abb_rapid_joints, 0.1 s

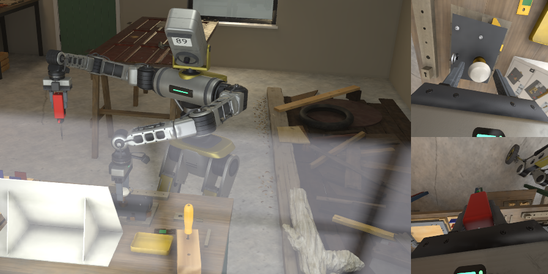R joints 93 92 -73 104 -85 109 159, 330 -480 269, 0 0 -100, -56 83 0, 42. L joints 91 11 -105 69 96 -76 -7, 513 34 100, 0 0 -100, 90 43 0, 66. Torso joints 402. Base. Camera 1733 1149 1027, -78 -49 -39, -55 84 3
T_ROB_R: MoveAbsJ [93.0,91.7,-73.3,103.7,-85.3,109.2,158.5], vmax, fine, tool0;
T_ROB_R: g_MoveTo 41.9;
T_ROB_L: MoveAbsJ [90.9,10.8,-105.3,69.2,96.3,-76.4,-7.2], vmax, fine, tool0;
T_ROB_L: g_MoveTo 66.2;
Set_torso [402.2];
Set_base [0.0,0.0,0.0];

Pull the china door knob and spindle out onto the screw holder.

T_ROB_R: MoveAbsJ [93.1,91.6,-73.2,103.7,-85.3,109.4,158.6], vmax, fine, tool0;
T_ROB_R: g_MoveTo 31.6;
T_ROB_L: MoveAbsJ [90.7,11.1,-105.0,69.4,96.4,-76.2,-7.4], vmax, fine, tool0;
T_ROB_L: g_MoveTo 41.2;
